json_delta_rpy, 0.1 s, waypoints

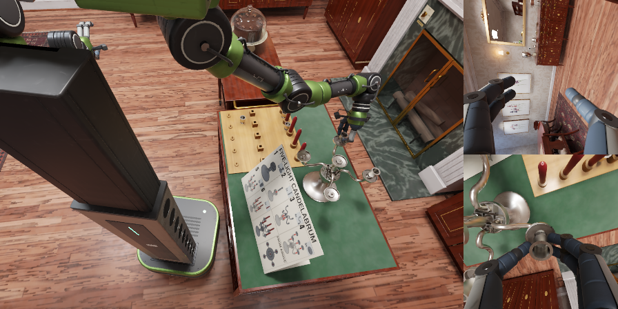R 309 -760 1019, -2 1 -100, 100 5 -2, 24, tips 0 -22 144, 12 19 146, -12 19 146. L 502 325 1233, 95 24 -18, -17 -4 -98, 80, tips 0 49 146, 12 -48 147, -12 -48 147. Base. Camera -347 -345 1817, 53 5 -85, 12 -99 2

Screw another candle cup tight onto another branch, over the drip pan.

{"right": {"position": {"x": -1.5, "y": 1.5, "z": 0.2}, "rotation": {"roll": 0.7, "pitch": 0.1, "yaw": 23.1}, "grip": 0.17, "thumb": {"thumb_x": 0.0, "thumb_y": 0.9, "thumb_z": -0.3}, "index": {"index_x": 0.0, "index_y": -1.8, "index_z": -0.5}, "middle": {"middle_x": 0.0, "middle_y": -0.9, "middle_z": -0.3}}, "left": {"position": {"x": 0.0, "y": -0.1, "z": 0.1}, "rotation": {"roll": 0.2, "pitch": 0.6, "yaw": 0.1}, "thumb": {"thumb_x": 0.0, "thumb_y": 0.2, "thumb_z": 0.0}, "index": {"index_x": 0.0, "index_y": 0.0, "index_z": -0.4}, "middle": {"middle_x": 0.0, "middle_y": 0.0, "middle_z": -0.4}}, "base": {"forward": -0.3, "left": 0.0, "turn_left": 0.0}}
